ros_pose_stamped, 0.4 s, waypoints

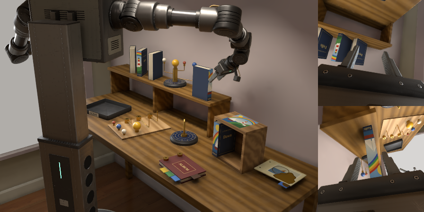R 409 -546 326, 36 61 -71, -86 51 0, 54. L 554 255 327, 74 -24 -63, 31 95 0, 58. Base. Camera -1219 -859 788, 88 33 -35, 35 -93 0
right_pose: {position: {x: 0.4086, y: -0.5462, z: 0.3260}, orientation: {x: -0.459, y: 0.803, z: 0.188, w: 0.330}}
right_gripper: {position: 0.0539}
left_pose: {position: {x: 0.5541, y: 0.2551, z: 0.3267}, orientation: {x: 0.143, y: 0.892, z: -0.067, w: 0.424}}
left_gripper: {position: 0.0580}
base: {forward: 0.0000, left: 0.0000, turn_left: 0.000}

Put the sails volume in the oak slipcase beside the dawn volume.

right_pose: {position: {x: 0.4323, y: -0.5003, z: 0.2999}, orientation: {x: -0.459, y: 0.801, z: 0.190, w: 0.334}}
left_pose: {position: {x: 0.5541, y: 0.2550, z: 0.3266}, orientation: {x: 0.143, y: 0.892, z: -0.067, w: 0.424}}
base: {forward: -0.0001, left: 0.0000, turn_left: 0.001}
